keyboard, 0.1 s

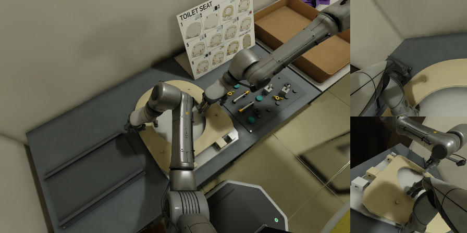R 133 672 379, 1 100 -3, -91 0 -41, 84, tips 10 1 134, 26 100 136, 7 101 136, -11 44 71. L -160 671 301, 1 100 -3, 98 0 21, 83, tips 10 -1 134, 25 -101 135, 7 -101 136, -11 -44 71. Base. Camera 711, -4 89 46, 100 4 0

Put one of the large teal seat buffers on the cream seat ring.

R> r7 L> r7
